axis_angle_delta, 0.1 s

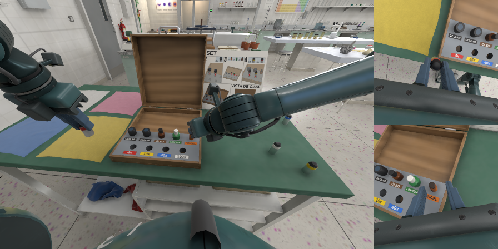R 433 3 897, 59 34 -73, 50 -87 0, 40. L 340 311 967, 26 2 -96, 2 -100 -1, 22. Base. Head 6 40. Camera 114 8 1182, 76 8 -64, 10 -100 0

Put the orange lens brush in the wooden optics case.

right position: -0.7 -3.9 1.7; rotation: -0.22 0.82 -0.53 7.4
left position: 0.6 -1.4 -1.0; rotation: -0.17 -0.10 -0.98 0.2; gripper: 1.6
base: 0.0 0.0 0.0
